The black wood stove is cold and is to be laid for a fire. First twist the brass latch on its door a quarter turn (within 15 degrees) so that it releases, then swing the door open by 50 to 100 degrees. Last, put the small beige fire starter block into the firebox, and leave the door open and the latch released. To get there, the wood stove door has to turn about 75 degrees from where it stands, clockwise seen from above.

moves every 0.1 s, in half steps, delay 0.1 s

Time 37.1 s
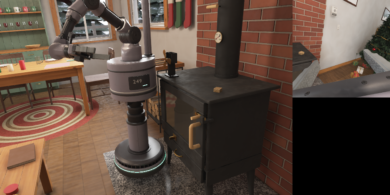C521 R448532488591507460466459416110e424470555

hold
R500496500
R500484500e500484500
R500470500e498470499
R500458500e500458500
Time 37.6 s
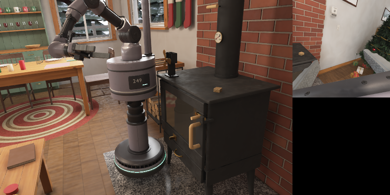C521 R448530488591507460466459416110e424468555

R500450500e503452503
R500450500e503452503
R500456500e500458500
R500458500e500458500
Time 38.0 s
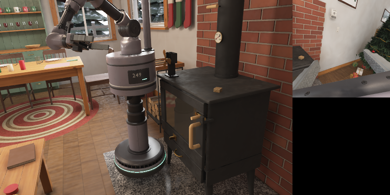C521 R448519488591507460466459416110e424458555

R500458500e500458500
R500458500e500458500
R500458500e500458500
R500460500e500458500
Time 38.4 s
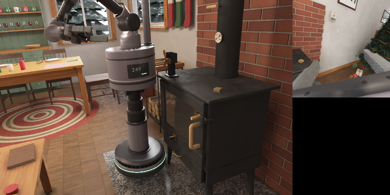C521 R448510488591507460466459416110e424449555

R500466500e497462497
R500478500e495472496
hold
hold
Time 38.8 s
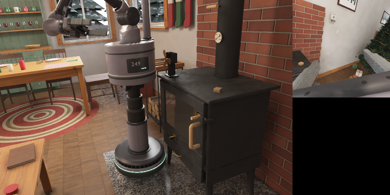C521 R448504488591507460466459416110e424441555

hold
hold
R500498500
R507504499501500503460
R526524496502500510460
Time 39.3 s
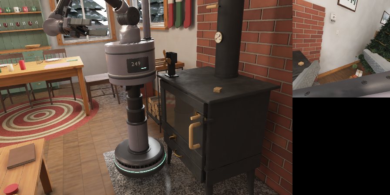C521 R448504488591507460466459416110e424441555

R545546491503498514460
R560562486505498519500
R568572483507498525460
R573574485507498525461
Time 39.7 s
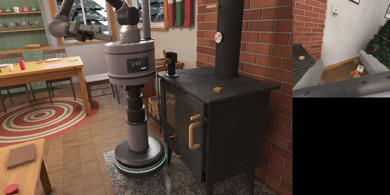C521 R457513486591516461471458414079e428441552

R573574487507498525500
R572574489508496523500
R573574491508496523500
R572576493508494523500
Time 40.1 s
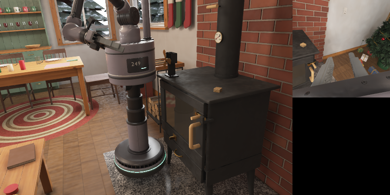C521 R473529483588532465480458412040e436441545

R571576495509494521500
R571574495507494520500
R571576497507494520500
R571576497508494518500
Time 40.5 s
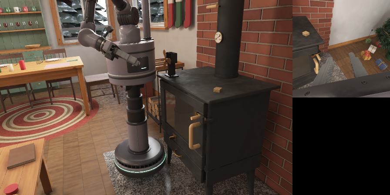C521 R489546481584547472491461408040e446445538

R570576499506492518500
R569576501506492518500
R568576502506492516500
R569576505507490514500
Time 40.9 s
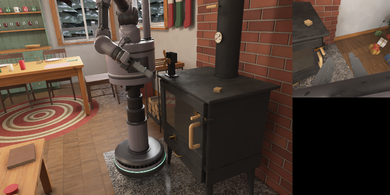C521 R505563481579558480502465406040e458452530

R569576507505488513500
R567578511505488513500
R566578514507488514500
R565578516506486516500
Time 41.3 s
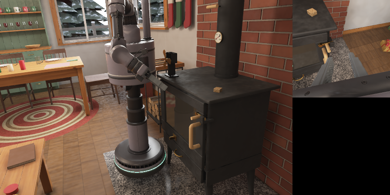C521 R520580483575566490514471405040e470463524

R564578518505486515500
R563578520504486512500
R559578520504488510500
R553570518502490510500
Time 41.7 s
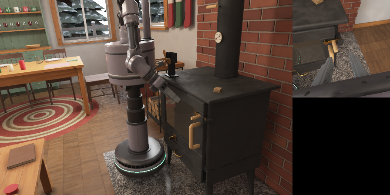C521 R534597487568573502527477406040e483476521

R545560517501492509500
R537548511
R527534507499498502500
R514516504
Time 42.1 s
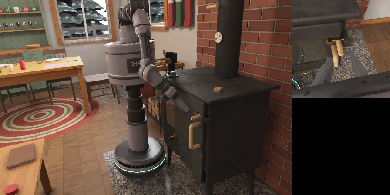C521 R544611491563577508534481408040e492488521

hold
hold
R501500498
R504506500
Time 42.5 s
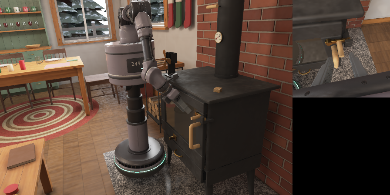C521 R546613491563577508535481408040e493489522

R514524502
R524538504
R531544504
R531544504
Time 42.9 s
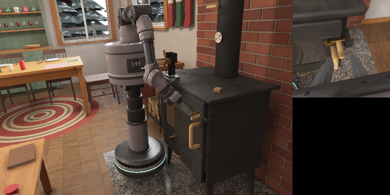C521 R549617492563577508535481408040e495494522

R529536503
R523530503
R517524501
R514516502
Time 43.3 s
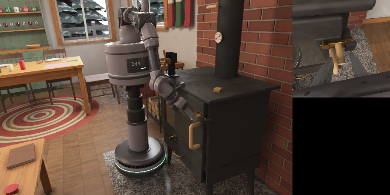C521 R555625492563577508535481408040e499504524

R508508501
hold
hold
R498500499500500500475
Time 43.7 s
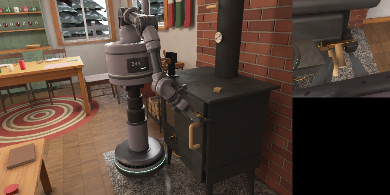C521 R557628493563577508535481408040e500506525

hold
hold
hold
hold
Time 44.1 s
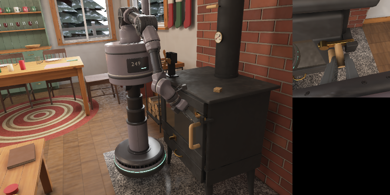C521 R557628493563577508535481408018e500506525

R500496500494500498500
R501492498486500496496
R501488498479500493500
R500486500477500493500
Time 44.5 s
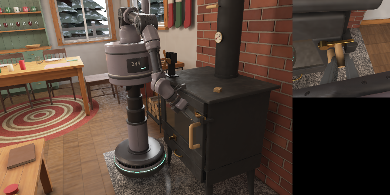C521 R557627492565576502534474410018e500505525

R500484500478500491500
R499484502478500491500
R498484504478500491506
R500486506476500490500
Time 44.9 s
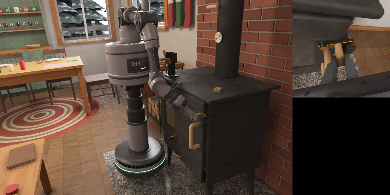C521 R557624492570571488531455416018e501501524

R500486506474500489500
R499486508473500491500
R498486510472500490500
R497486512469500487500
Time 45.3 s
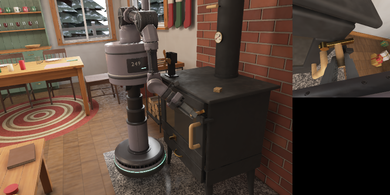C521 R556621492574562474527437428018e501501524

R496488514469498487500
R496488514469498487500
R496490516468500489500
R495492517468500489500
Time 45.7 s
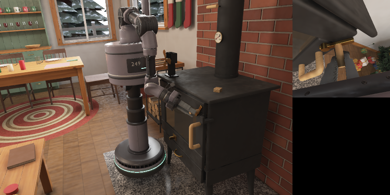C521 R556618494579546460520418446018e500506525

R495496517470500488500
R496498516472500488500
R496500516475500492500
R496502516479500493500
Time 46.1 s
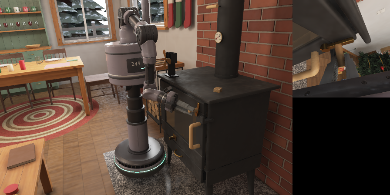C521 R555617497582528450512406467018e500517527

R497504512489500495500
hold
hold
R500500500500500500500
hold
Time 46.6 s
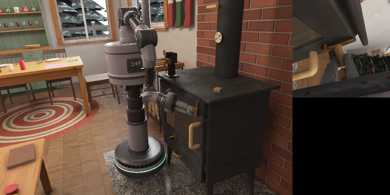C521 R554616498582521448509404475018e499522529

hold
hold
R500500500500500500532
hold
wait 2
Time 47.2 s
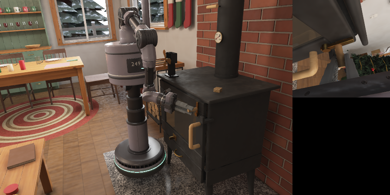C521 R554616498582521447509404475018e499522529

hold
hold
R497500503
R477498514504498500500
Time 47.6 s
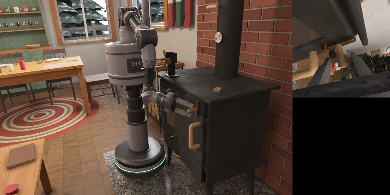C521 R554616498582521447509404475050e499522529

R455494525511498500500
R450494516522502498500
R459496500531504498500
R467500491535506499500
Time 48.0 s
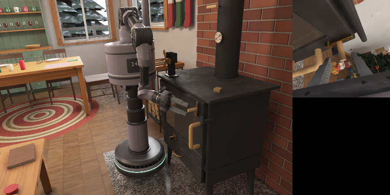C521 R546615501582526449509406467050e493519526

R470504488535506499500
R470508490535506499500
R469512491537506500500
R467518495536506502500
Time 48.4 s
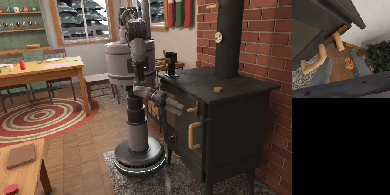C521 R539616499580537454506418443050e486511522

R468526500535506504500
R468536504537506505500
R469544507536504506500
R475550509536504506500
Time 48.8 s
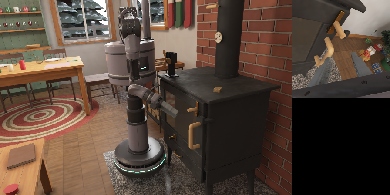C521 R532622499578550462503436423050e480508521

R482552508536504506500
R496550505536506506500
R510546502534508506500
R526536496534510506500
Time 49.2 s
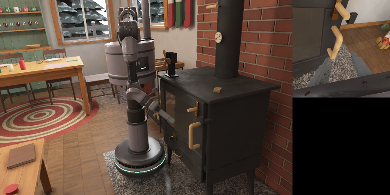C521 R529633500575561475502460409050e477511521

R538528492534512506500
R550524488533514505500
R559522488528516505500
R566524488524516504500
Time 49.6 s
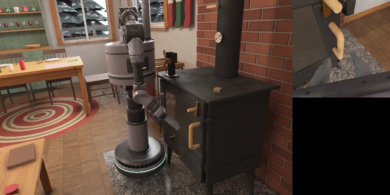C521 R537640499572568486495484401050e486515523

R567528489520514504500
R557530489512508503500
R544532492506504500500
R534528497
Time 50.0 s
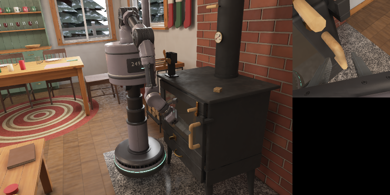C521 R551646496568572490487499401050e496521528

R522522498
R512514498498502499500
hold
hold
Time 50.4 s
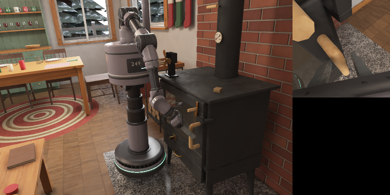C521 R556651496569572490486501401050e498528532

hold
R500500500500500500468
hold
hold
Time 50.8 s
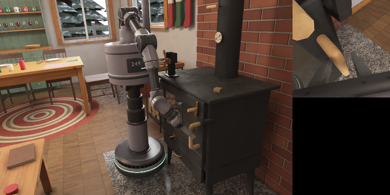C521 R556651496569572490485500401050e499528532

hold
hold
hold
R491500496500502500500
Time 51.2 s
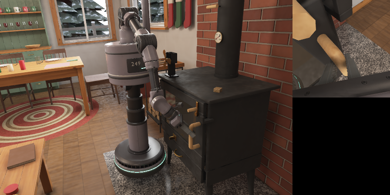C521 R556651496569572490485500401022e499528532

R475500492500506500495
R453500487500512500500
R433500485500516500500
R416500484501518498500
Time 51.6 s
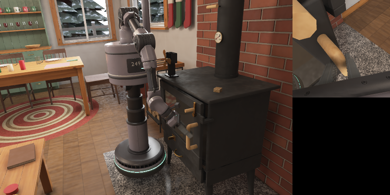C521 R550651494568572486481499402022e496527530

R407500485501520498500
R401500489502522501500
R399502493502524501500
R399502497502524501500
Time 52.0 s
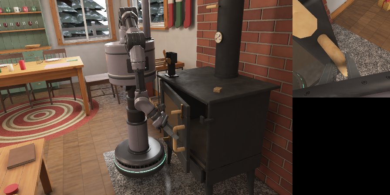C521 R530651491566571476466500406022e483525526

R398502501502522501500
R398502505500522500500
R400504510500522500500
R401504515502522501500
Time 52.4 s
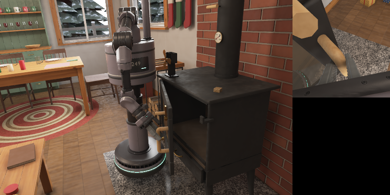C521 R508650491561571465450499413022e467523525

R399504519502522501500
R401504524502522501500
R402504526502522501500
R404504532502520501500
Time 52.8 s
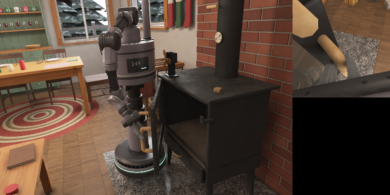C521 R486650495555571455437499422022e449522528

R406504534502520501500
R408504540502520501500
R409506542502520501500
R411506547502520501500
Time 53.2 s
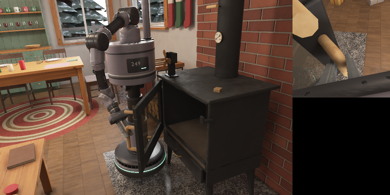C521 R462650503546571446425499434022e426522538

R412506550502520501500
R417506554502520501500
R423506555502520501500
R434506550502516501500
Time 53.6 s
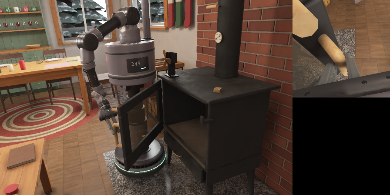C521 R445650513539571441417499445022e414522549

R447506543502512501500
R461506536502510501500
R471506529502508501500
R482506518502506501500
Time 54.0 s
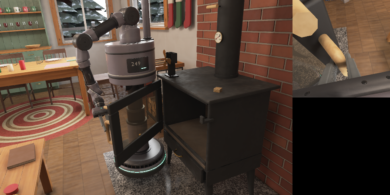C521 R432650522532571437411500454022e404523561

R494506508
hold
hold
R511506494502496501500
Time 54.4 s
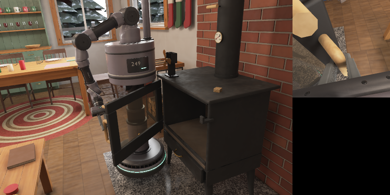C521 R429650525530571436410500456022e402523564

R530506480500492500500
R550504462500488500500
R570504451500482500506
R581504445500478500505
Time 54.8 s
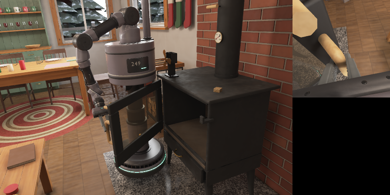C521 R435650520533571438412500452022e406523558

R588502446500478500500
R591502449501478498500
R594500452499478497500
R591500458499478497500
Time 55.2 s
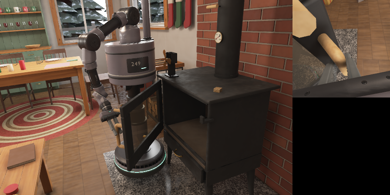C521 R453651508543572445421500439022e421522542

R586500464501478498500
R577500471501482498500
R563498479499486497500
R549498486499488497500
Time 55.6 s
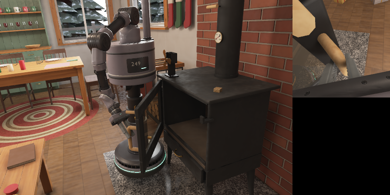C521 R471651499550572452431500428022e437523532

R539498490501490498500
R526498494
hold
R502498501500498500500
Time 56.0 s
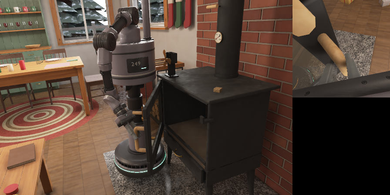C521 R480651496554571455436500423022e444523530

hold
hold
R500500500500500500500
hold
hold
